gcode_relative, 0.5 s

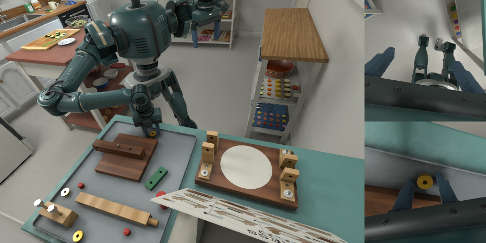R 388 -215 22, -1 0 -100, 48 88 0, 42. L 313 163 286, 0 0 -100, 0 -100 0, 110. Base. Camera 931 -378 613, -61 36 -70, 59 80 -10

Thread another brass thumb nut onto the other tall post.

T1 G91 G1 X-0.1 Y0.0 Z-0.4 A0.0 B0.0 C0.0 S0.0
